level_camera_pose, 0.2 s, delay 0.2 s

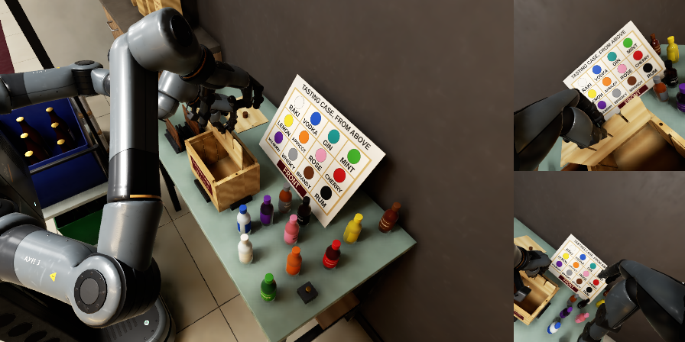R -60 439 525, 0 100 0, 83 0 56, 96, tips 17 -13 122, 29 106 123, 6 107 125, -13 40 67. L -97 671 719, 2 100 3, -88 3 -47, 0, tips 17 -40 123, 24 -55 124, 6 -53 124, -14 -43 56. Base. Camera 911, 0 77 64, 100 1 0
R485610381500600500583500556096t500500500i500500500m500500500r500500500 L476668430502600503412503453000t500500500i500500500m500500500r500500500 B500500500

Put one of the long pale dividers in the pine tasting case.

L476670430502600503412503453000t504472487i499515493m500515492
